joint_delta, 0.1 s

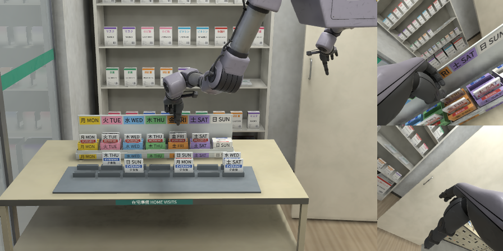R joints 65 13 7 124 25 -123, 768 -443 308, 25 -39 -89, 82 -40 41, 96, tips 15 -12 123, 26 105 124, 5 106 125, -16 106 122, -40 102 103. L joints 13 15 71 34 -45 -27, 559 363 151, 10 -4 -99, -97 23 -11, 9, tips 15 -35 124, 22 -59 125, 5 -59 125, -11 -41 63, -27 -38 57. Torso joints 805. Base. Camera -1211 823 700, 92 -26 -30, -27 -96 0

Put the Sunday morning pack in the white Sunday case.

R500500500499500500500 L501501499506499499501t500501500i500500500m500500500r500501503l500501501 B500500500
